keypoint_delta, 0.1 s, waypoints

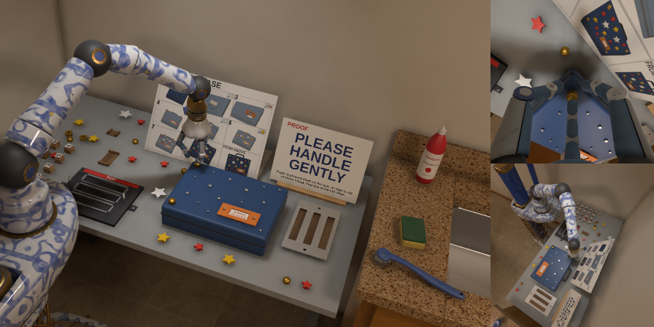R -64 1105 1383, 0 100 0, 100 0 -8, 32, tips 0 -24 147, 21 12 147, -20 12 146. Base. Camera 1215, 6 63 77, 100 -9 0

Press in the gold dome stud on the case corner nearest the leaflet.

R501506499494500501503500501t500500500i499499500m500501501 B500500500
